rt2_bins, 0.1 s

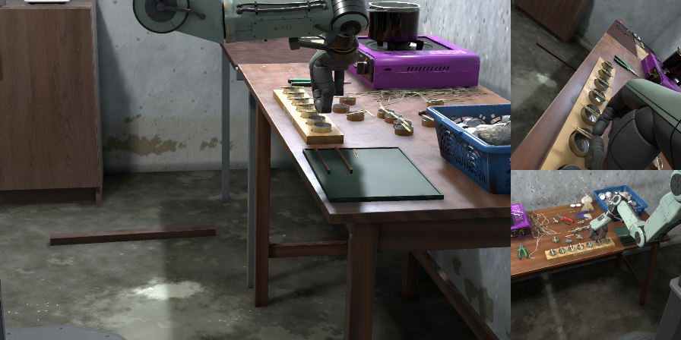R 612 68 40, 1 4 -100, 12 99 4, 0, tips 22 46 129, 25 65 131, 8 53 85, -13 49 76. Camera 128 -1586 480, 19 93 -31, 98 -20 1

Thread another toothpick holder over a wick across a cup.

0 128 128 126 128 128 128 255 128 128 128 128 128 128 128 128 128 128 128 128
